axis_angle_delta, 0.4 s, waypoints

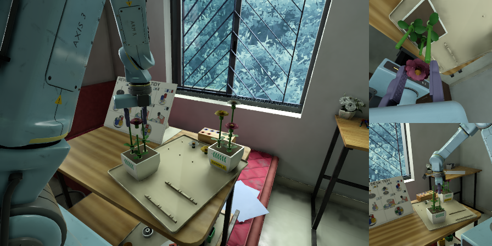R 448 137 1000, -1 1 -100, 82 -57 -1, 40. Camera 42 -266 1232, 79 47 -40, 52 -86 0

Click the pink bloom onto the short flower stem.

position: 0.1 0.1 -0.8; rotation: -0.43 -0.70 0.57 0.9; gripper: 3.7
